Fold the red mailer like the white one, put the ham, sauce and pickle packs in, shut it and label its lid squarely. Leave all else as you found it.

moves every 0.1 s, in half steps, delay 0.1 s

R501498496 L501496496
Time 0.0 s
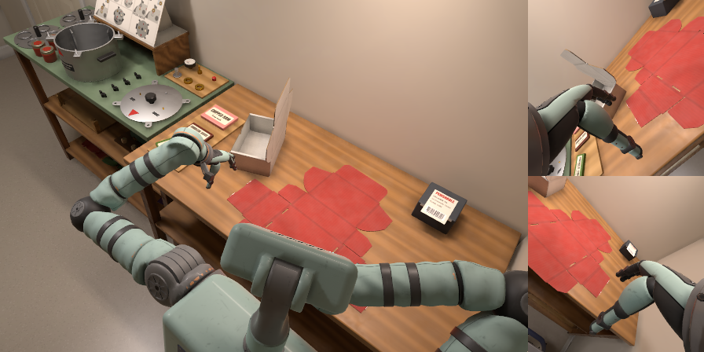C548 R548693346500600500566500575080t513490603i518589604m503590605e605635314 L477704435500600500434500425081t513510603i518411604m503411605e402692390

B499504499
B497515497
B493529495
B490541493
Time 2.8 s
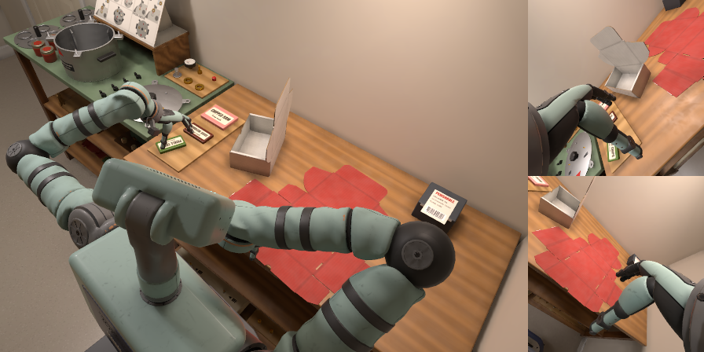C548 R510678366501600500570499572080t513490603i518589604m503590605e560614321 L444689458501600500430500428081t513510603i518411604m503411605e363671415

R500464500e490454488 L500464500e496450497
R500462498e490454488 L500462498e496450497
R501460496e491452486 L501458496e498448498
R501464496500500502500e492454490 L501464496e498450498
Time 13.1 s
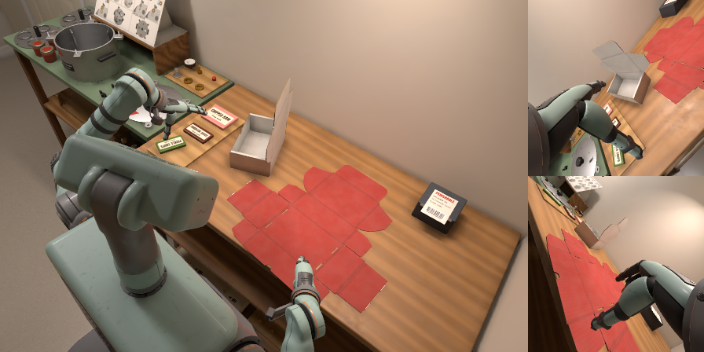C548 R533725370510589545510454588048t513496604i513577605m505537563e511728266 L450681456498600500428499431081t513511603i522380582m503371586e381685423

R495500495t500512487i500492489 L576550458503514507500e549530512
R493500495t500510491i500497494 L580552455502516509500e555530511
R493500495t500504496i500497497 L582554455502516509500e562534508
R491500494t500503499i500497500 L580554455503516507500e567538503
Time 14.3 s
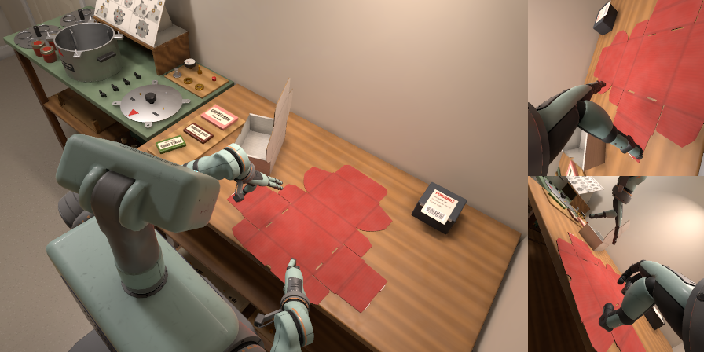C548 R526727367510589545510454588025t513513591i513565591m505537563e504727262 L505721427479597512409485461081t513511603i522380582m503371586e428707420

R489500494 L580556455503516507500
R489500494 L576558456503516507500
R489500494 L560562465503512505500
R489500494 L541566476502508502500
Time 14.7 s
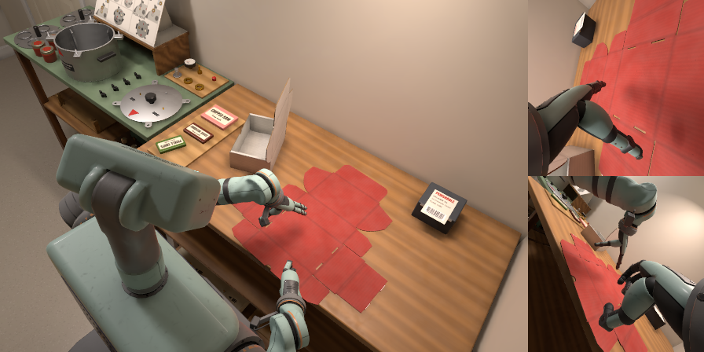C548 R525728366510589545510454588025t513513591i513565591m505537563e502726261 L521732419475595517407480470081t513511603i522380582m503371586e439708416

R487500493 L521560488
R489500494498498502500 L505548497500502500500
R491500496 L498540502
R493500497500500500500 L498532502
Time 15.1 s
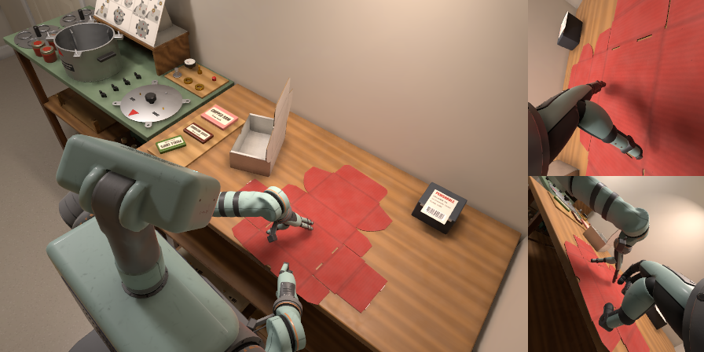C548 R522728365509589544509455589025t513513591i513565591m505537563e501726259 L525745416474595518406479473081t513511603i522380582m503371586e443710413

R494500497 L498516500
Lm501501500
Li501501500m502500499
Li502500499m504500499
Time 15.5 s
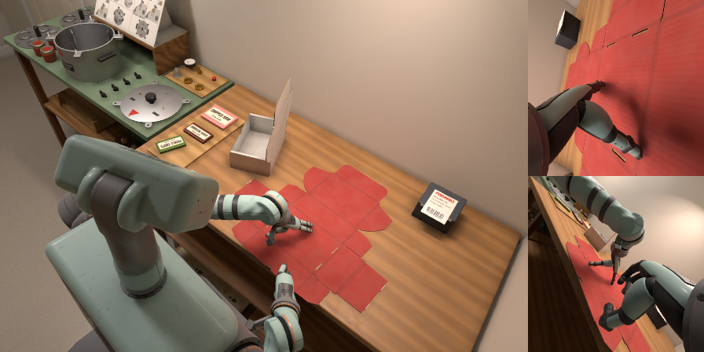C548 R521729364510589544509455589025t513513591i513565591m505537563e500725259 L525748416475595518406481473081t513511603i522379581m502370584e441711412

Li502501500m505503502
L498500500i503502501m505504505
R498496500 Li502502503m504506507
Li501503504m503505507
Li500505507m502506507
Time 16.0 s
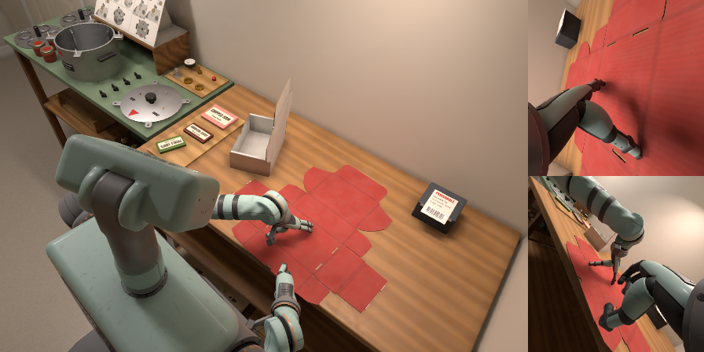C548 R521729365509589544509455589025t513513591i513565591m505537563e500725259 L525748417475595518406481473081t513511603i523380580m505370584e441711412

Li499505506m502506507
Lm501506507
Li499503503m501506507
R498508500 L495502493i499501501m501505506
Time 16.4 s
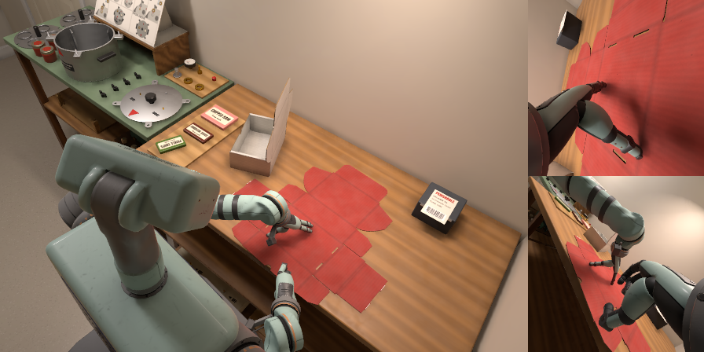C548 R522728365509589544509455589025t513513591i513565591m505537563e500725259 L525748417476595518406482473081t513511603i522381584m504372587e441711412

R498524500 L496504479i500499498m501502501
R498540498 L495504462i502498496m502496494
R498552498 L496502446i504497495m506494492
R498554498 L497500444i505497496m509495492
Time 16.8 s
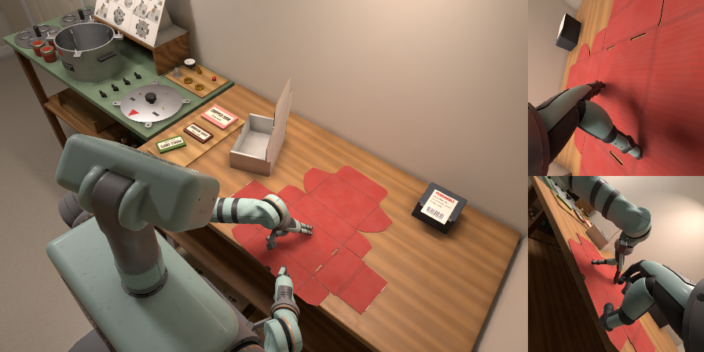C548 R521734365509589544509455589025t513513591i513565591m505537563e500725257 L525748413476595519406482472081t513511603i521380582m500371586e442712410

R498544498 L499498455i505498498m510495492
R498528498 L499498471i503503504m507496492
Li499505507m501496492
L496498497i496505506m495501501
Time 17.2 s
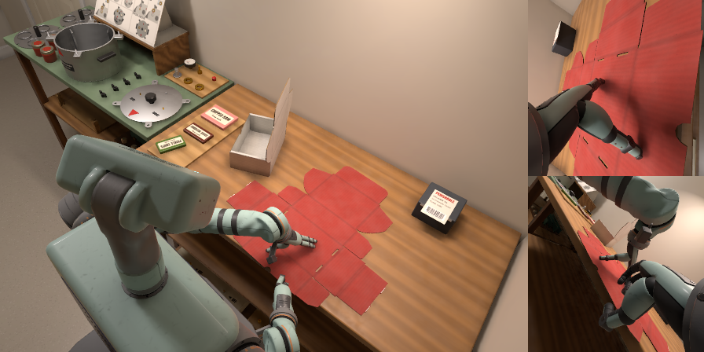C548 R521745365509589544509455589025t513513591i513565591m505537563e500724254 L525748403475595518406480473081t513511603i525377578m511365577e443715405

Li494505507m493503505
Li494507508m495504505
L497500493i495507508m497502502
R500498500 L497500483i497507507m497499498
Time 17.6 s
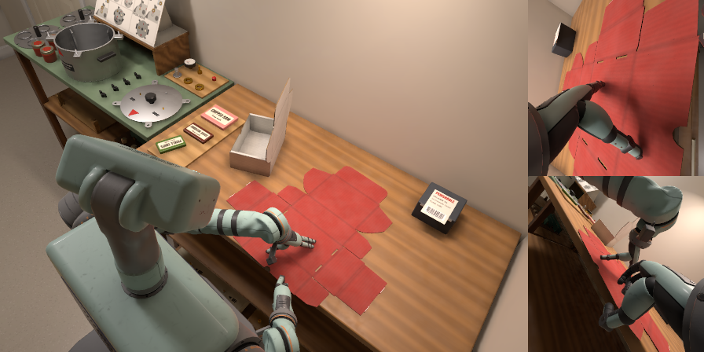C548 R521745364509589544509455589025t513513591i513565591m505537563e500724254 L525748402475595518406480473081t513511603i520380582m504369583e443715405

L496502471i502503502m498495492
L494502458i509497496m500495492
L496500456i514496494m502495492
L497500465i514497494m502499498e509502494
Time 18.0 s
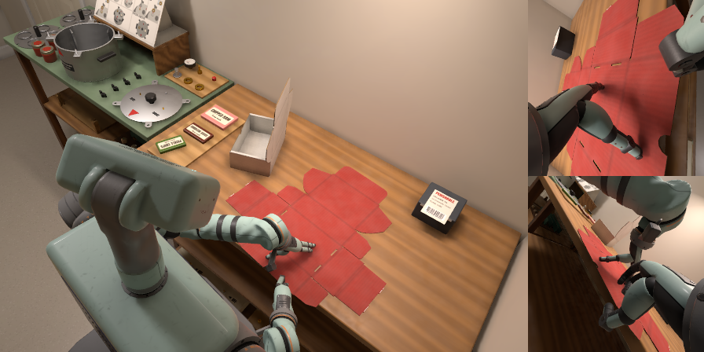C548 R521745365509589544509455589025t513513591i513565591m505537563e500724254 L524748395475595518406481473081t513511603i520379581m502367580e444717400

L497500475i513500497m501501502e507498503
L498498489i506502502m501502503
Li498505508m502501501
Li488504507m503501501
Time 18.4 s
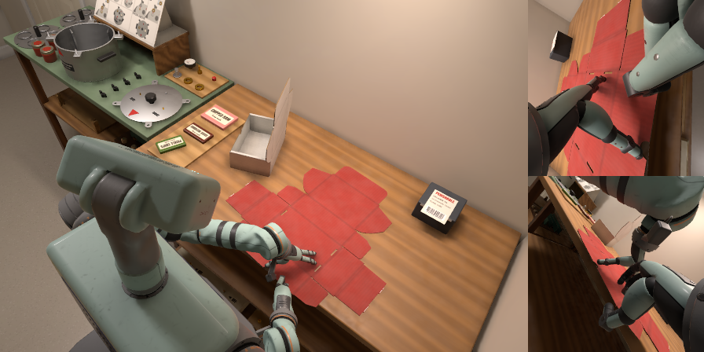C548 R521745365509589544509455589025t513513591i513565591m505537563e500724254 L524748391475595518406480473081t513511603i532377576m502367581e445717401

Li486506509m504501501
Re519498496 Li486510511m503504504
Re566494486 Li486512510m502507507
Re599490485 Li492506505m500509509
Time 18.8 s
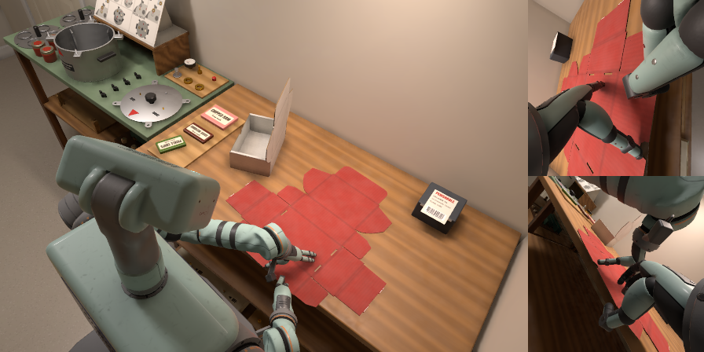C548 R521745364510589544509455589025t513513591i513565591m505537563e502724254 L524748391475595518406480473081t513511603i519380582m505369582e445717401

Re607484492 Li501501500m498509510
Re608478501 Li512497496m496508509
Re606474509 Li514494492m496506507
Re604468518 Li515491488m496506507
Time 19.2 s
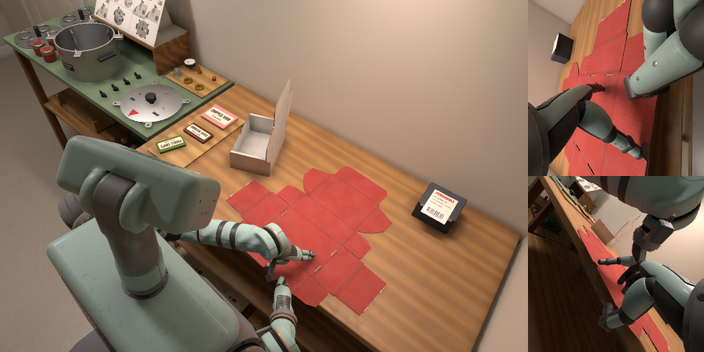C548 R521745364510589544509455589025t513513591i513565591m505537563e524721252 L525748391476595519405481473081t513511603i516383585m504372586e445717401

Re602462528 Li514494490
R498496502e601458538 Li502499500m497506506
Re588458542 Li494503505m499504503
Re550472526 Li491504507m501499498
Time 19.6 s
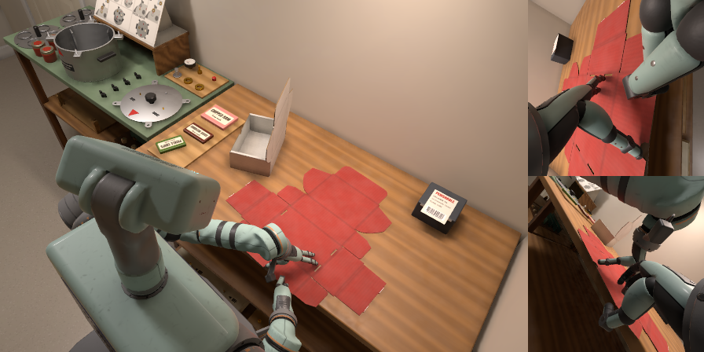C548 R521745364510589544509455589025t513513591i513565591m505537563e551711260 L525748391476595519405481474081t513511603i531376575m502371586e445717401

Lm502500498
Li497501502m503501500
Li497502503m504502502
R498498500i500499500 Lt500498501i496506508m503506508
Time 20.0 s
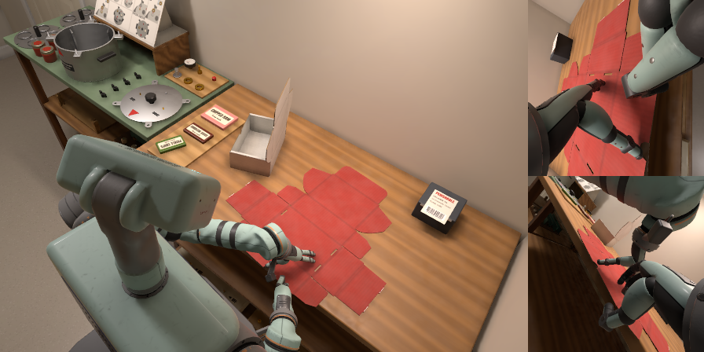C548 R521745365510589544509455589025t513513591i513565591m505537563e553709261 L524748391475595518406481473081t513511603i524378579m503370583e445717401

R502500498504502499500t501505500i501495500 L500494502t500494501i495537525m499545522
R507502495513504498500 L498486502i496539524
R513504494523508496500i500495500 L496476509499502504500t500495501i498533518
R520508494530510494500i500496500e452516456 L498468520497504506500m502523506
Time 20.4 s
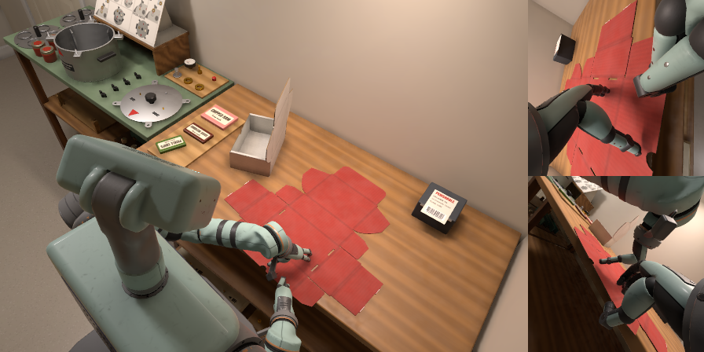C548 R522745364511587548510451587021t514516591i514562592m505537563e551710259 L525745391477595519405482473081t513507604i518398598m502392599e445717401

R520510492536510493500t500501500e437520455 L506466530496516501500i500509503m501508501
R522512490538512493500t500502500e423524458 L512478533494532497500t500498501i500505501m500501501
R525516489538514491500t500500499e434522475 L514488533493540495500t500490502i500508502m500503501
R525518489540514492500t500504498i501495498m500500498 L514496533491544492500t500500501i500502500m500502500
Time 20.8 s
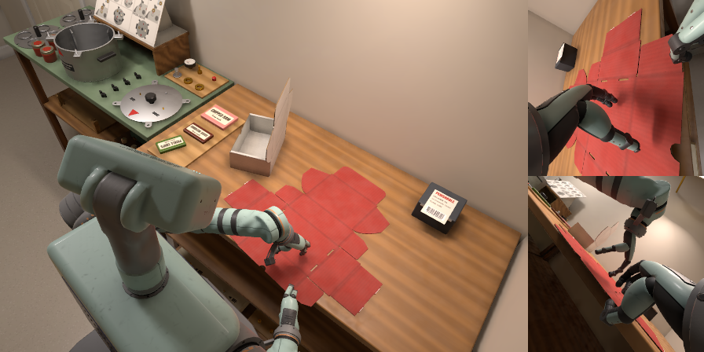C548 R528747363519571567515430570016t514518591i514558592m505537563e538714249 L527740397479596519403482487074t513503605i518418605m503415605e445713407

R525514497538510493500t500502500i500499500m500500499 L514498533489546492500t500493501i500505501m500505500
R524508511532508494500t500503500i500497499 L514498533490544490500t500486501i499509501m500507500
R520504522521506496500t500500501i500502501m500500501 L516500534492544490500t501482501i499511501m500507500
R515498529 L515498536491546492500t500509498i500494499m500499500
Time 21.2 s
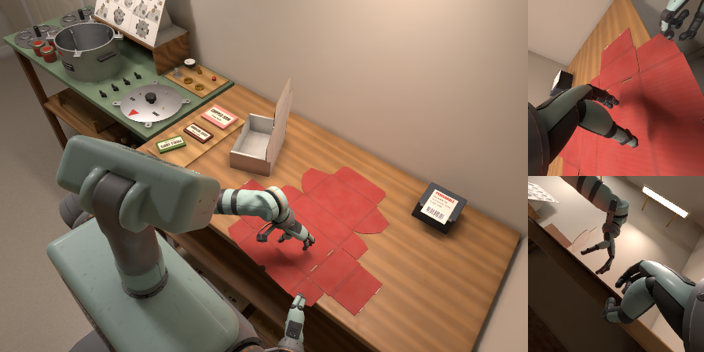C548 R535751363528550582516413547012t514521590i514556591m505537562e534717252 L531740404492598517403488522059t513495607i518425607m503420605e442708416

R508496522 L512496533491542492500t500516497i501488498m500495500
R502496509500500500500 L511498529492538490500
L510498522493532493500i500495499
L507498516497526495500
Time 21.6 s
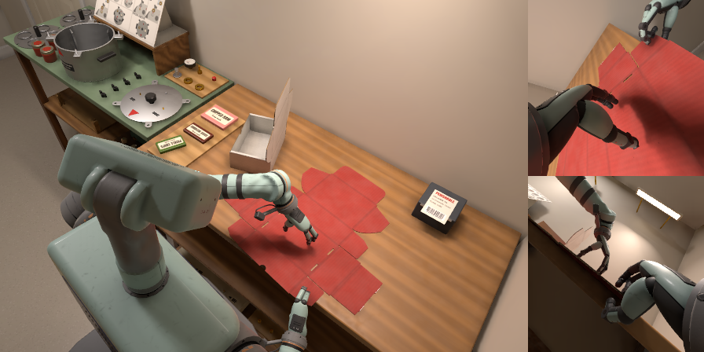C548 R537751368529546584515411543013t514521591i515557592m505537562e535719256 L535740411503599511415496552070t513501605i518419606m503418606e443703421

L504498511499516496500
hold
R498498500
hold
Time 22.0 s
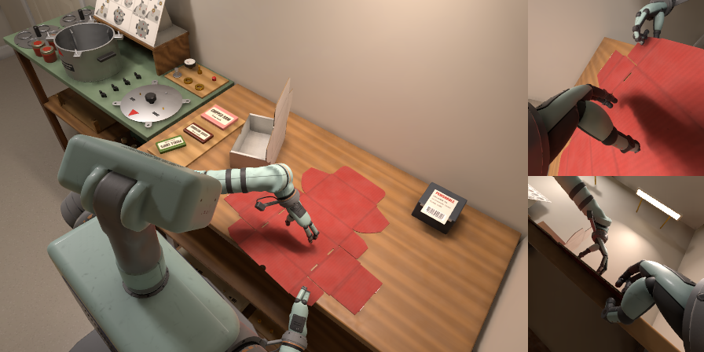C548 R537751368529546584516411543013t514521591i515557592m505537563e535719256 L536740414507599509422500563074t513504604i518417605m503418606e444701422

hold
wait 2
L496498501
hold
L498498500
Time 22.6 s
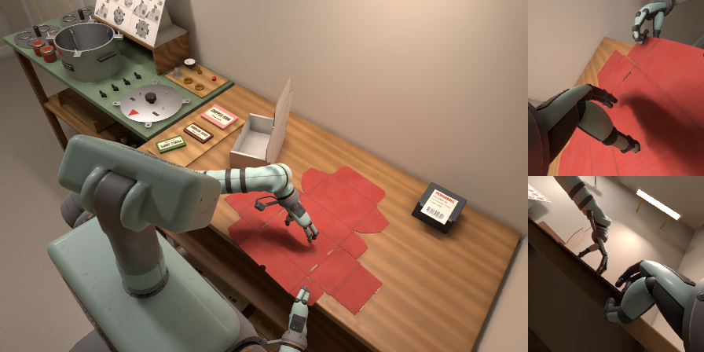C548 R537751368529546584516411543013t514521591i515557592m505537563e535719256 L536741414507599509422500563074t513504604i518417605m503418606e444701422

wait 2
Rt500503500i500497500
Rt500505500i500495500
hold
Ri501495500
Rt501502500i501495500
